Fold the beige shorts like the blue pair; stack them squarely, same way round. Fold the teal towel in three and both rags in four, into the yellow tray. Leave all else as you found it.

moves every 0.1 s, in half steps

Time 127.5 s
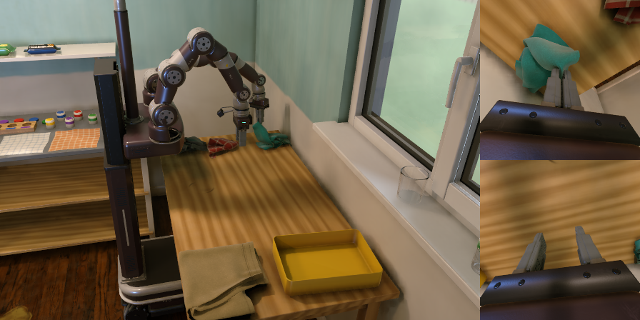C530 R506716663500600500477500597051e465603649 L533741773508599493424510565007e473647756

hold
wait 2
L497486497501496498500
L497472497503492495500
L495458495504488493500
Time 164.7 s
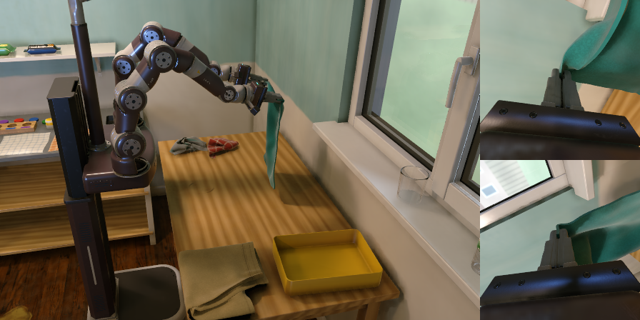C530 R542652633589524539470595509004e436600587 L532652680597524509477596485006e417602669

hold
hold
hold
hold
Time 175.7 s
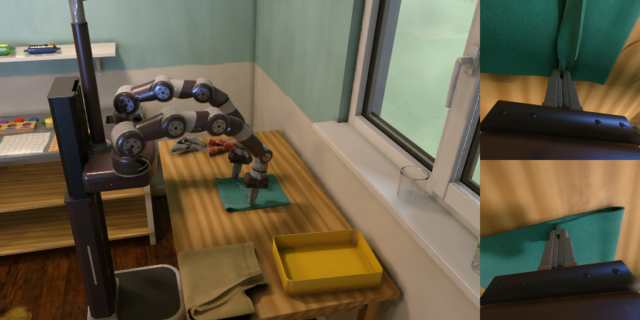C530 R516768621481598492404480480004e478665605 L498767675479598498405479479004e463659673

L498498499
hold
hold
L498498501501500502500
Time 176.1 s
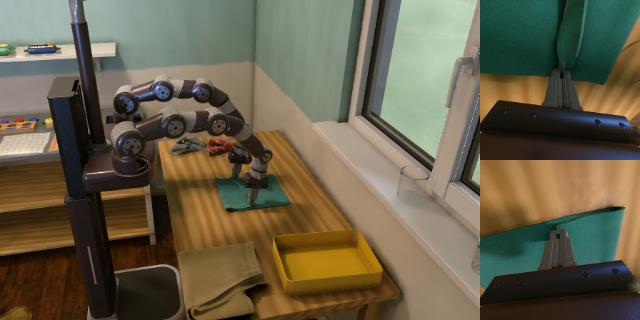C530 R516768621481598492404480480004e478665605 L498767675480598498404480479004e463659673

L498500501
L500500500
hold
hold
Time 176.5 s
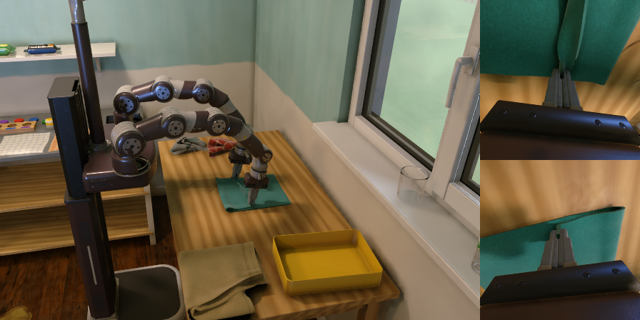C530 R516768621481598492404480480004e478665605 L498768675479598498405479479004e463660673

R498498499500500500514 L498498499500500500515
R502498499500500500507 L502498499501500498506
R504496501501500498514 L507498502500500494505
R509498502502500493500 L513498502500500492500
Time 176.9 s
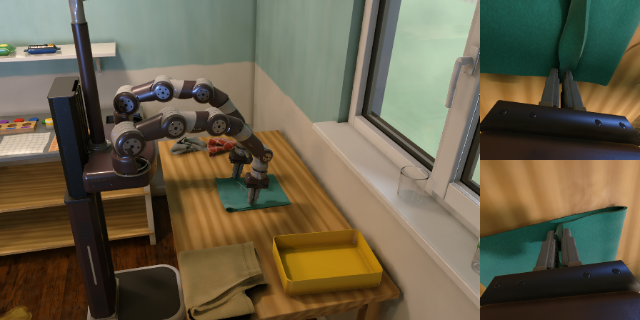C530 R517768621483598493404481479023e478665605 L500768675482598498404482478022e463660673

R511498503504498491520 L518498503502500491522
R513498502506498490500 L524498504501500489500
R515498502505500488505 L528498504501500487505
R518498503503500489500 L529500506501500487500
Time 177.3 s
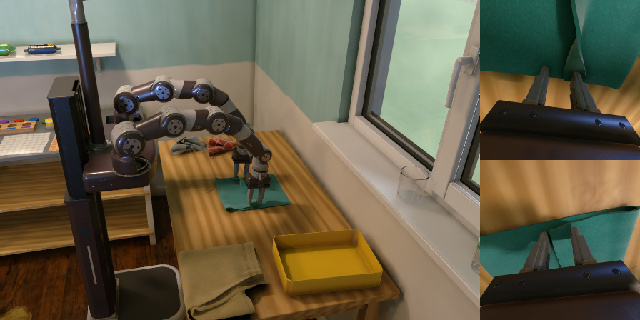C530 R520768622490599496403489478037e478663605 L506768676490599499403490478037e463660673

R520498505503500489503 L531498506501500487500
R521496507506500490500 L531496506501500489500
R521494507506500490500 L528494504501500489503
R514490504 L520492503502500491500
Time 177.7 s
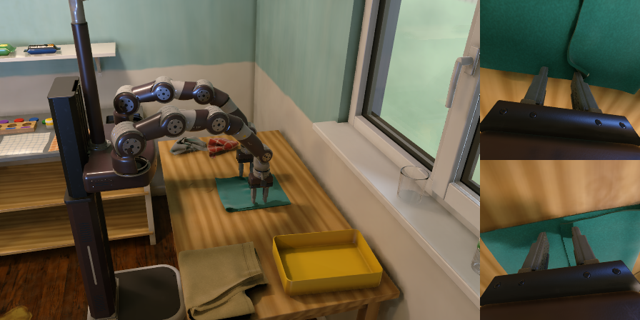C530 R524768623496600499403496478040e478663604 L512768677497600499402496478040e464661674

R507488502501500496500 L509488502
R502480501501500496500 L504480501501500498500
R500474500 L504472499
R500470500 L502470499499500498500
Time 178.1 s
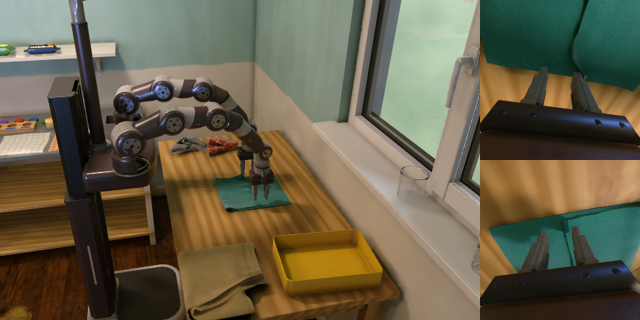C530 R526763624499600499402499478040e477660604 L514763678499600500402499478040e463659673

R500472500 L500472500499500498500
R498476501502500499500 L500476500
R498482501 L499482498
R498490499 L498490499
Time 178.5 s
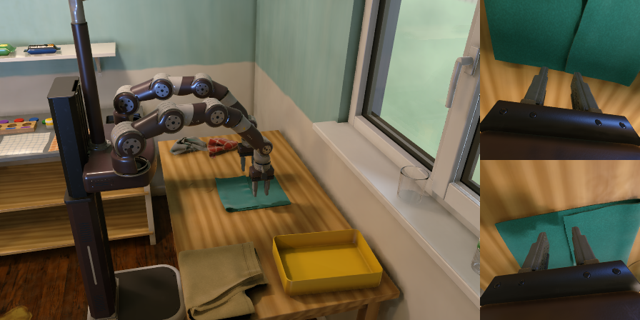C530 R526759624499600500402499478040e477655604 L514759678500600500402500478040e463654673

hold
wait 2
B501500500
B508500500
B521500500
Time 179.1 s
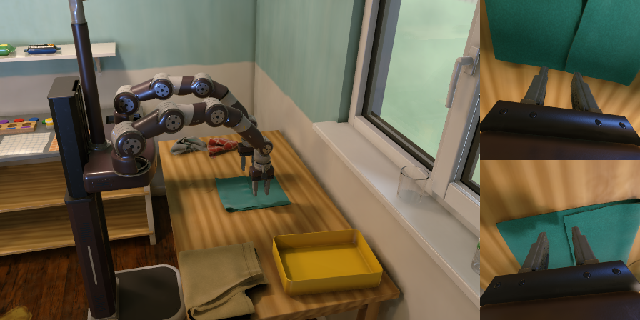C530 R527758624500600500402500478040e478655604 L515758678500600500402500478040e464654674

B534501500
L506504500500500500500 B543501500
B544501500
B539501500
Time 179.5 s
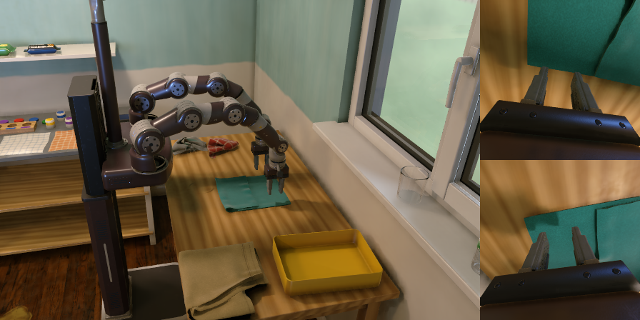C530 R544759629499600500402499478040e495656608 L532759682500600500402500478040e480655678

R491492498499500498500 B528500500
B514500500
L491492498
hold
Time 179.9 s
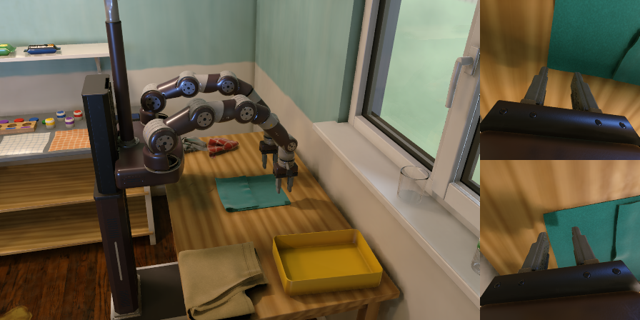C530 R551759630500600500402499478040e502654610 L539759684500600500402500478040e487653679

hold
hold
hold
hold
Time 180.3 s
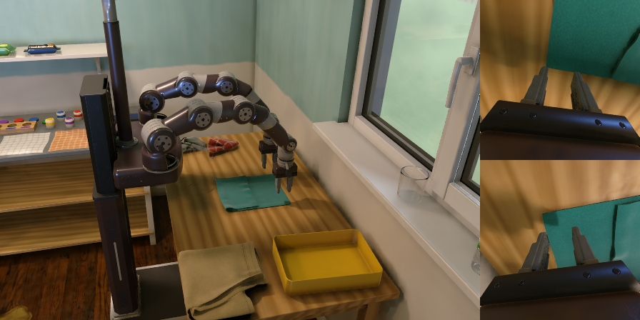C530 R551759630499600500402499478040e502655610 L539759684500600500402500478040e487654679

hold
R498502499 L498502499
R497508497 L497508497
R499514496 L499514496
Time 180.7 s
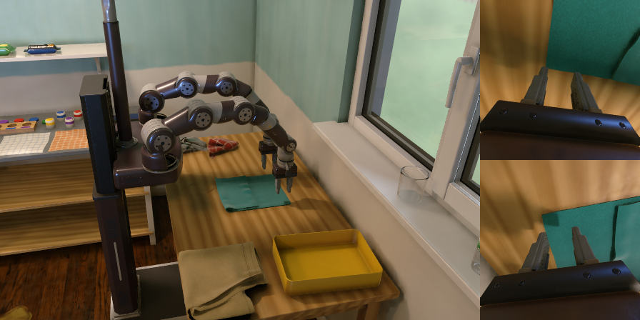C530 R551760630500600500402499478040e502656610 L539760683500600500402500478040e488655679

R499516496 L498518494
R498522494 L498522492
R498526492 L498524492
R498522494501502498500 L496522495
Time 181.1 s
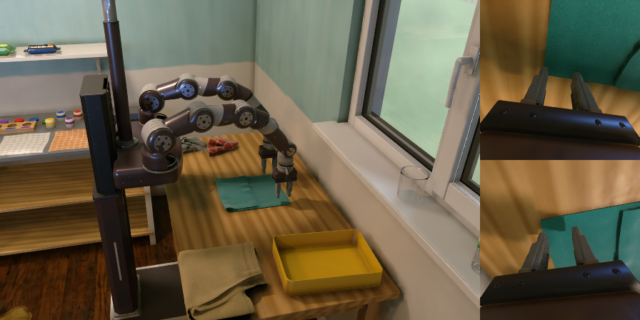C530 R551765629499600500402499478040e503660610 L539765682500600500402500478040e488659678

R498520494 L498518494
R496514495 L496516495
R497508497 L497510497
R498504499
